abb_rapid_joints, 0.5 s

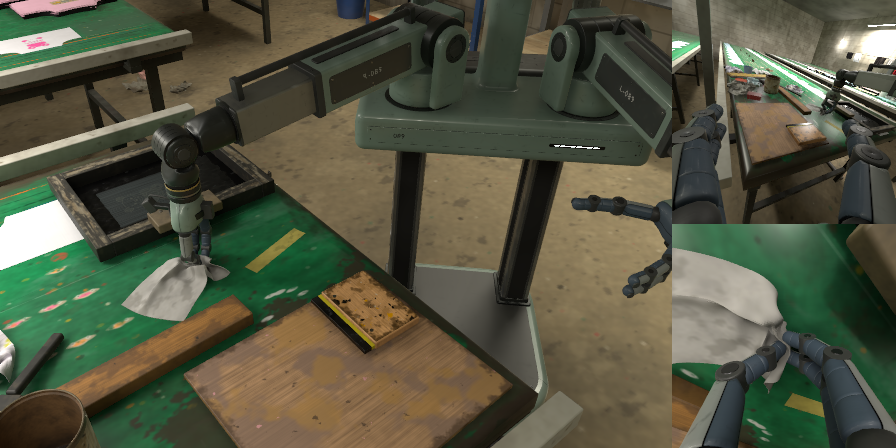R joints 46 83 137 -1 -84 134, 430 -568 22, -2 0 -100, -100 -1 2, 0, tips 0 -6 146, 12 7 147, -12 6 147. L joints 19 82 54 84 -90 2, 568 94 239, 31 -95 -10, -93 -32 19, 126, tips 0 75 145, 12 -74 147, -12 -74 147. Torso joints 623. Camera 1244 -193 747, -79 -11 -60, -13 99 0
T_ROB_R: MoveAbsJ [45.9,83.1,136.9,-0.8,-83.9,133.7], vmax, fine, tool0;
T_ROB_R: g_MoveTo 0.0;
T_ROB_R: Set_thumb [0.0,-5.9,145.6];
T_ROB_R: Set_index [11.5,6.6,147.3];
T_ROB_R: Set_middle [-11.5,6.2,146.5];
T_ROB_L: MoveAbsJ [19.4,81.6,54.1,84.2,-90.4,2.3], vmax, fine, tool0;
T_ROB_L: g_MoveTo 126.1;
T_ROB_L: Set_thumb [0.0,75.2,145.4];
T_ROB_L: Set_index [11.5,-74.1,146.5];
T_ROB_L: Set_middle [-11.5,-74.1,146.5];
Set_torso [623.2];

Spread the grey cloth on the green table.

T_ROB_R: MoveAbsJ [47.8,85.7,118.6,-0.4,-86.2,131.3], vmax, fine, tool0;
T_ROB_R: Set_thumb [0.0,7.1,139.3];
T_ROB_R: Set_index [11.5,-5.6,142.1];
T_ROB_R: Set_middle [-11.5,-3.7,142.2];
